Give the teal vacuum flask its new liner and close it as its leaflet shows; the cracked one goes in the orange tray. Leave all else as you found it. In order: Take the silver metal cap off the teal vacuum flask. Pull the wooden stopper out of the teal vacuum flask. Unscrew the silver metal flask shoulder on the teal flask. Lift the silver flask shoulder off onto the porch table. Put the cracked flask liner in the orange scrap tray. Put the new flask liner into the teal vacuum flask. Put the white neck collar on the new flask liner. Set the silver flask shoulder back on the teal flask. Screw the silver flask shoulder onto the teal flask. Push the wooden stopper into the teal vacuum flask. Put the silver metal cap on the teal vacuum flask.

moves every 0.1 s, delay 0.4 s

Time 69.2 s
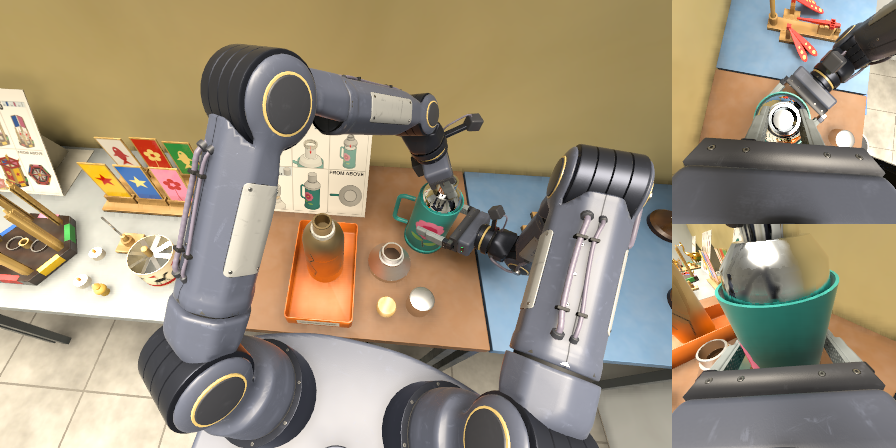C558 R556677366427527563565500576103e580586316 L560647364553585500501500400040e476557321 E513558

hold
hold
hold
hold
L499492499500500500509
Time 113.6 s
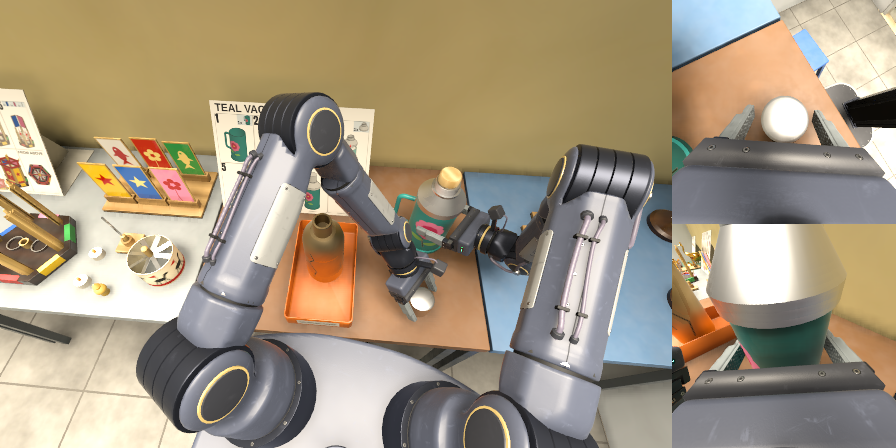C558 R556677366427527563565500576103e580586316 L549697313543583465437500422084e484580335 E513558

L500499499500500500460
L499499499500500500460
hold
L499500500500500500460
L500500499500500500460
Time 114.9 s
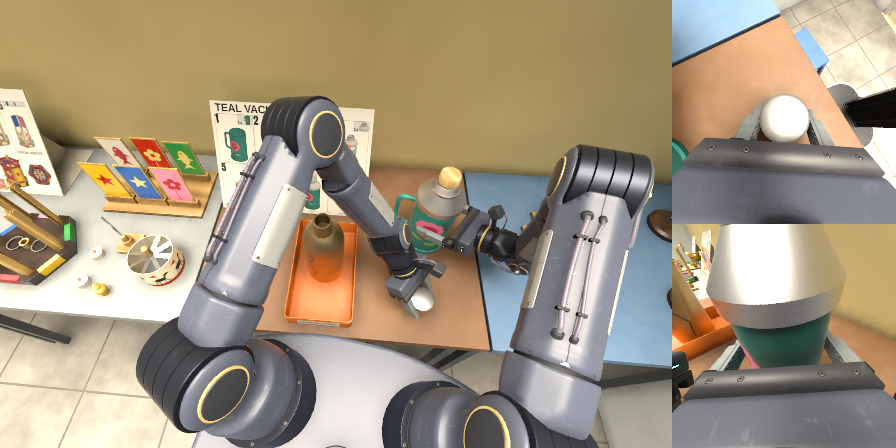C558 R556677366427527563565500576103e580586316 L549698313543583465437500422059e484582336 E513558

L500467501500497500500
L501450502500493500500
L501439503500490500500
L501432507500489500500
L502432509500488500500
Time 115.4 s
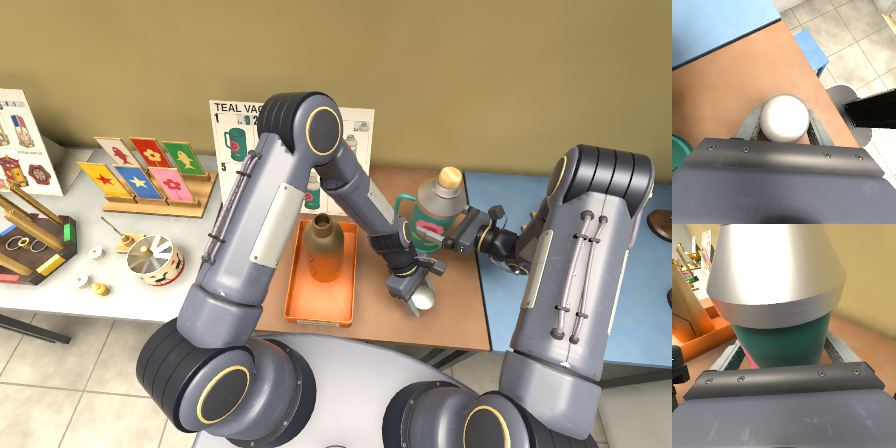C558 R556677366427527563565500576103e580586316 L549692313544583466439500421059e483575333 E513558

L503432514500487500500
L504435519500487500500e480467463
L506437527500486500500
L507440534500485500500
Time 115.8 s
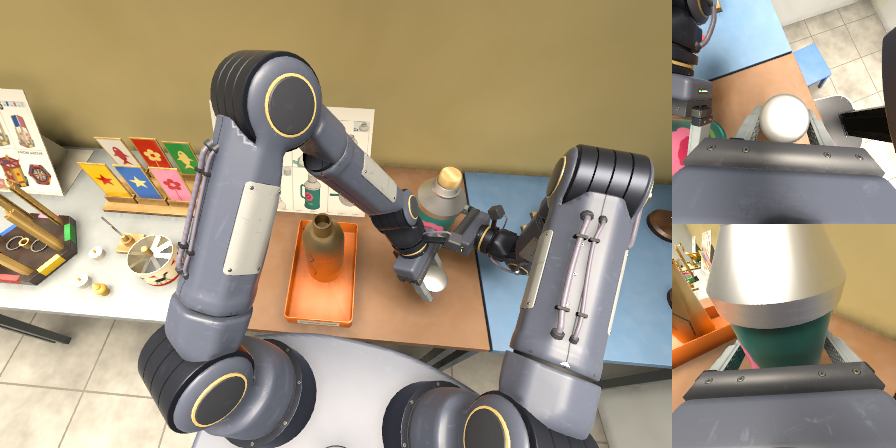C558 R556677366427527563565500576103e580586316 L549668316548583472450500413059e477559323 E513558

L509448542500485500500
L511456551500485500500
L512470558500486500500
L513482561501487499500
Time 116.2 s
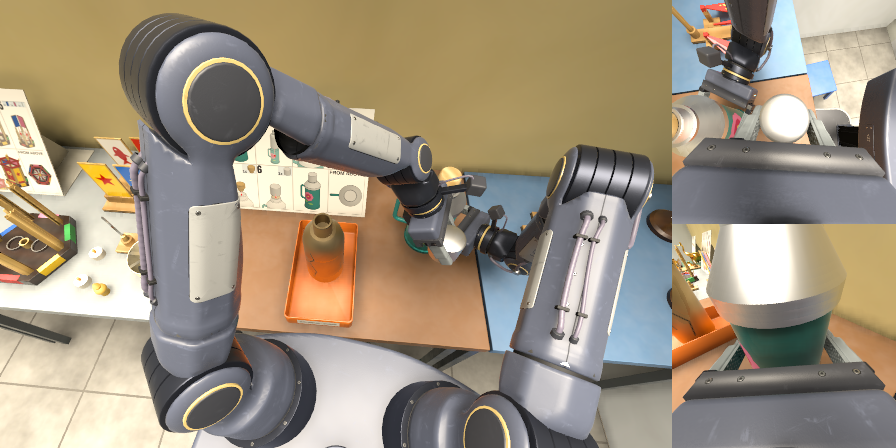C558 R556677366427527563565500576103e580586316 L552637328553583484472500404059e468542303 E513558

L511495554501489499500
L508504542501492499500
L504512525501495500500
L501516509500497500500
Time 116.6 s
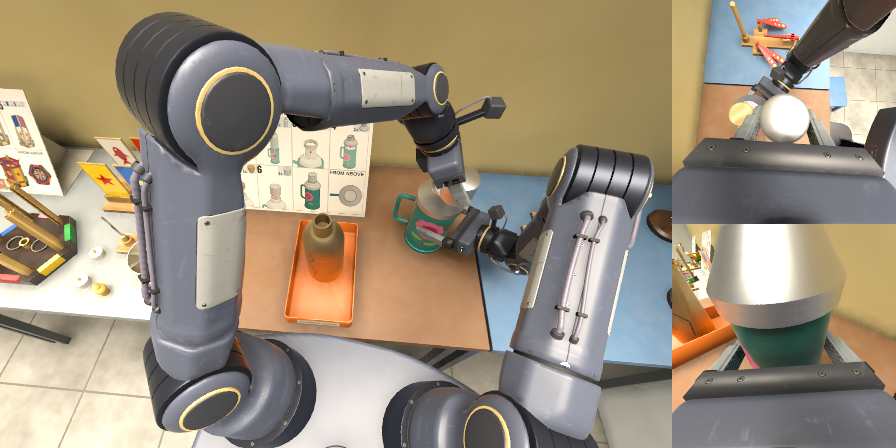C558 R556677366427527563565500576103e580586316 L558624352555583495492500400059e473544304 E513558

L500512501
hold
hold
hold
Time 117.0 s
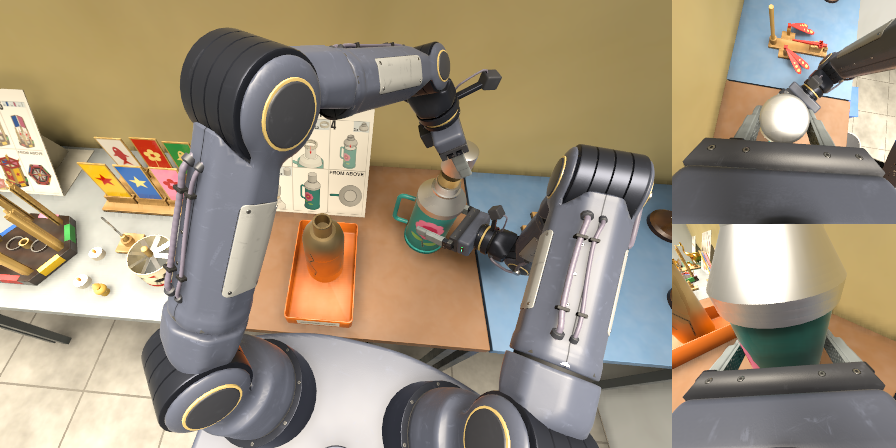C558 R556677366427527563565500576103e580586316 L560628364555583500501500400059e478549310 E513558

hold
L499508499
L499516499
L499519499
L499516499
L499515499
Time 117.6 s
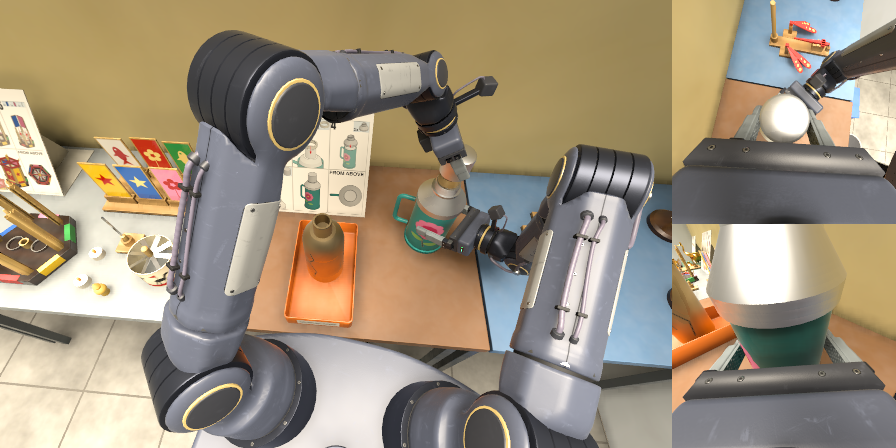C558 R556677366427527563565500576103e580586316 L560629364555583500501500400059e478549311 E513558

L499513499
L499512499
L499511499
L499510499
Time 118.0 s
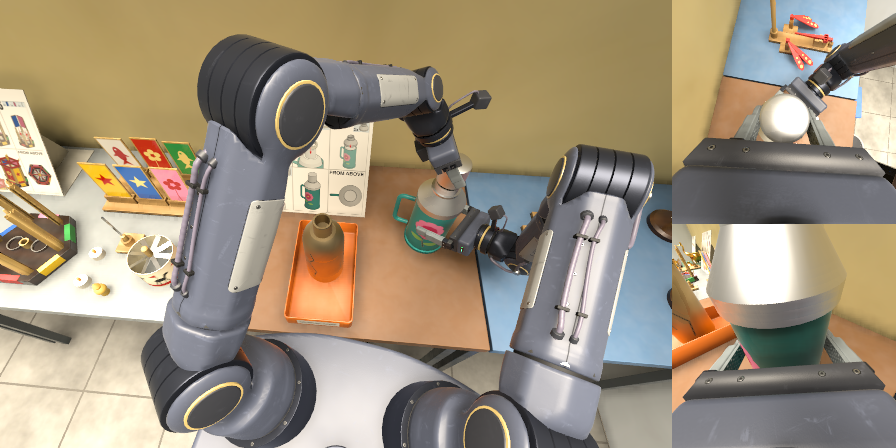C558 R556677366427527563565500576103e580586316 L560637364555583500501500400059e480552313 E513558

L499508499
L499509499
L499507499
L500503499
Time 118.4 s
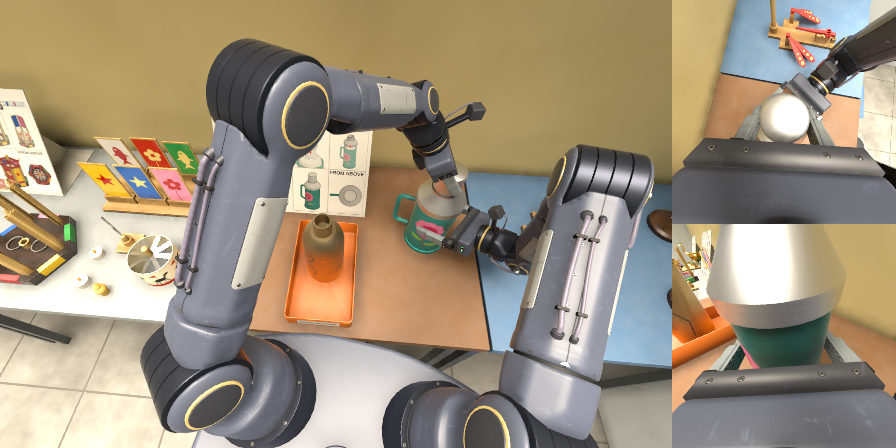C558 R556677366427527563565500576103e580586316 L560642364556583500501500400059e480553315 E513558

L500498499
L499497499
hold
hold
L500498499
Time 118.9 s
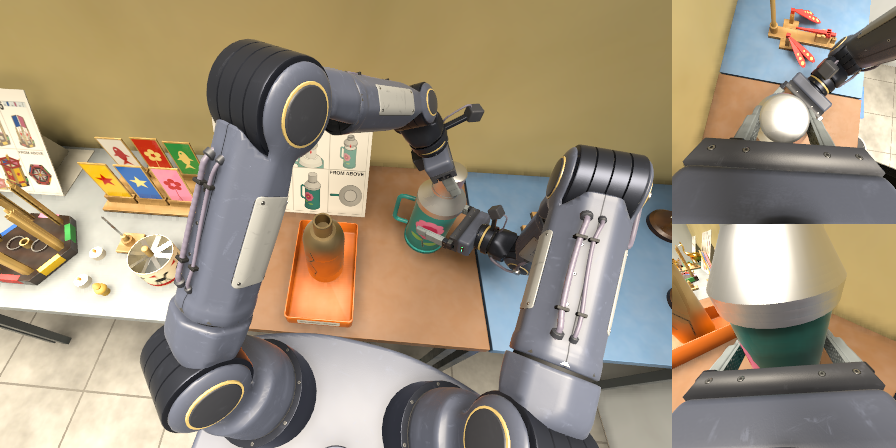C558 R556677366427527563565500576103e580587316 L560642364556583500501500400059e480553315 E513558

R499499499500500499510 L500499499501500500513
hold
L499499500500500500500
hold
hold
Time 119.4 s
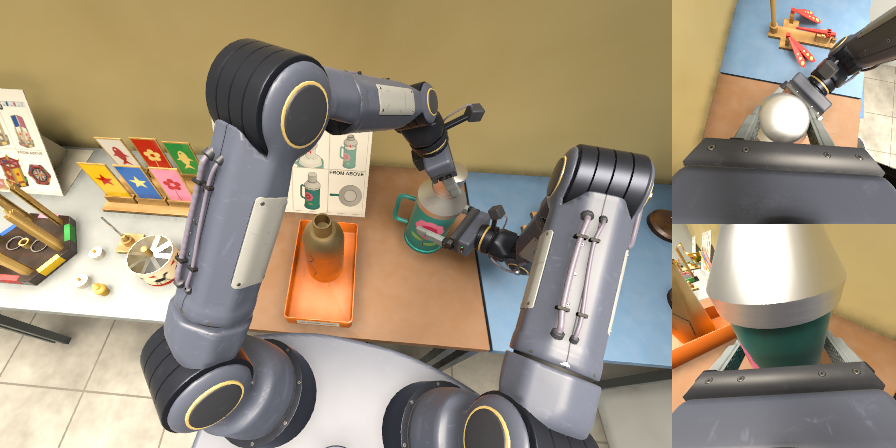C558 R556677366427527563565500576103e580586316 L560642364555583500501500400059e480553315 E513558

hold
R501499498 L499498499500500500505
R508496492 L499485499
R516493485 L499471499500500500506
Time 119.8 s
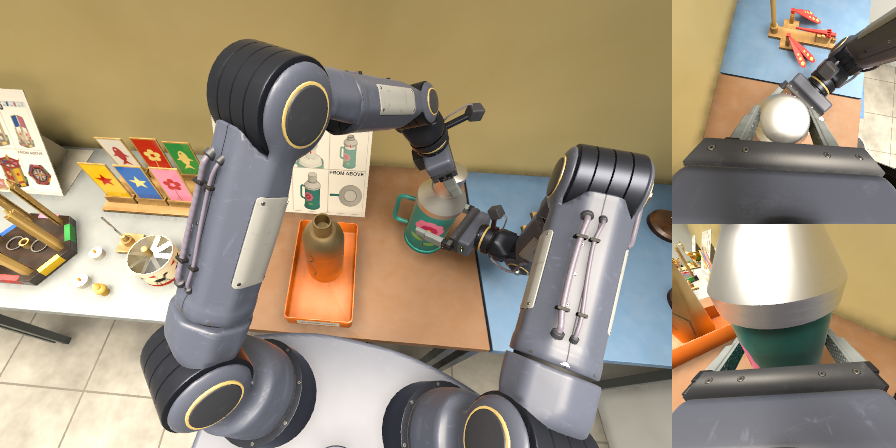C558 R556677366427527563565500576110e580586316 L560642364556583500501500400072e480553315 E513558

R522491480 L498465498
R524490478 L495465498501500500506
R524488478e511493491 L483470499
R523485478 L470474499500500500508
